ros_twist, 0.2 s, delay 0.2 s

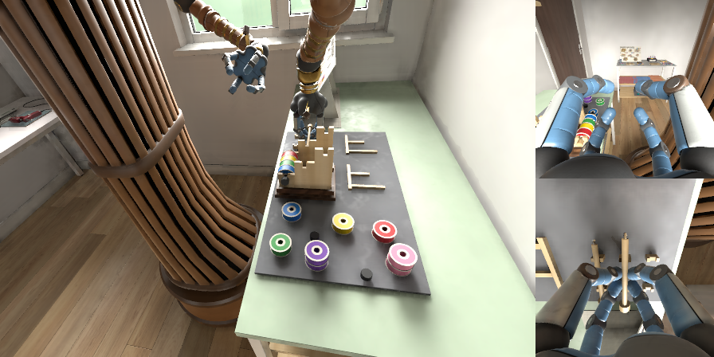R 460 172 53, 0 0 -100, -67 74 0, 16, tips 0 -18 179, 17 1 178, 1 17 178, -17 -1 178. L 244 106 307, -5 -100 0, -71 4 71, 55, tips 0 38 179, 37 0 179, 0 -37 179, -38 0 179. Base. Camera 470 -690 602, -17 73 -66, 99 13 -11

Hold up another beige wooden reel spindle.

right_twist: {linear: {x: 0.000, y: 0.000, z: 0.000}, angular: {x: 0.00, y: 0.00, z: 0.00}}
right_gripper: {position: 0.012}
right_thumb: {thumb_x: 0.000, thumb_y: 0.000, thumb_z: 0.000}
right_index: {index_x: 0.000, index_y: 0.000, index_z: 0.000}
right_middle: {middle_x: 0.000, middle_y: 0.000, middle_z: 0.000}
right_ring: {ring_x: 0.000, ring_y: 0.000, ring_z: 0.000}
left_twist: {linear: {x: 0.000, y: 0.000, z: 0.000}, angular: {x: 0.00, y: 0.00, z: 0.00}}
left_gripper: {position: 0.056}
left_thumb: {thumb_x: 0.000, thumb_y: 0.000, thumb_z: 0.000}
left_index: {index_x: 0.000, index_y: 0.000, index_z: 0.000}
left_middle: {middle_x: 0.000, middle_y: 0.000, middle_z: 0.000}
left_ring: {ring_x: 0.000, ring_y: 0.000, ring_z: 0.000}
cmd_vel: {linear: {x: 0.000, y: 0.000}, angular: {z: 0.00}}
